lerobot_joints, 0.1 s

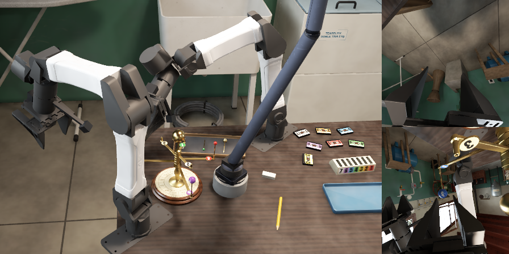R joints 66 12 97 15 56 -24, 184 183 181, -24 85 -46, -95 -29 -5, 34. L joints -11 -2 97 67 88 -1, 348 350 162, 31 3 -95, -17 99 -2, 75. Camera -591 815 946, 55 -59 -59, -71 -70 4
{"right_j1.pos": 66.1, "right_j2.pos": 12.4, "right_j3.pos": 96.7, "right_j4.pos": 14.9, "right_j5.pos": 55.5, "right_j6.pos": -23.9, "right_grip.pos": 45, "left_j1.pos": -10.7, "left_j2.pos": -2.2, "left_j3.pos": 96.9, "left_j4.pos": 67.3, "left_j5.pos": 88.4, "left_j6.pos": -0.5, "left_grip.pos": 100}

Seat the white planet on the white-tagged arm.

{"right_j1.pos": 66.3, "right_j2.pos": 10.9, "right_j3.pos": 92.0, "right_j4.pos": 25.8, "right_j5.pos": 57.8, "right_j6.pos": -28.9, "right_grip.pos": 41, "left_j1.pos": -10.7, "left_j2.pos": -2.2, "left_j3.pos": 96.9, "left_j4.pos": 67.3, "left_j5.pos": 88.4, "left_j6.pos": -0.5, "left_grip.pos": 100}
